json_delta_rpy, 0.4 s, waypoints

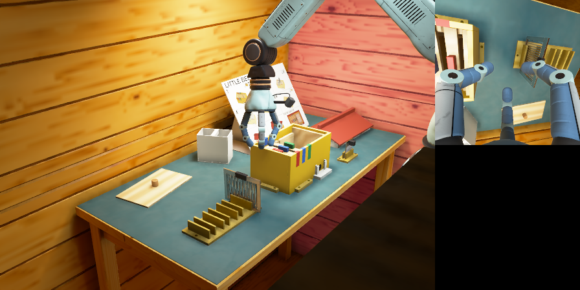R 474 60 170, -10 24 -97, 63 77 12, 48, tips 0 -32 147, 28 16 147, -27 16 147. Base. Camera 98 1192 663, 38 -84 -39, -92 -40 -3

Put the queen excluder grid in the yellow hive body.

{"arm": {"position": {"x": 22.7, "y": 86.8, "z": -18.0}, "rotation": {"roll": -14.1, "pitch": -5.2, "yaw": 20.0}, "index": {"index_x": -0.1, "index_y": -0.1, "index_z": 0.1}, "middle": {"middle_x": -0.6, "middle_y": -0.1, "middle_z": -0.3}}}
